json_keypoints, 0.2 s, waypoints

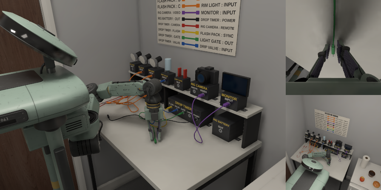R 563 -8 27, -4 -7 -100, 85 -52 0, 22. Base. Camera 4 -787 630, 50 78 -37, 83 -56 -6
{"arm": {"points": [567.7, 0.2, 146.6, 545.4, 2.9, 26.9, 580.9, -18.8, 27.0]}, "base": [0.0, 0.0, 0.000]}

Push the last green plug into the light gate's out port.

{"arm": {"points": [567.9, 0.2, 141.1, 554.7, -2.6, 21.5, 571.7, -13.2, 21.5]}, "base": [0.0, -0.1, 0.000]}
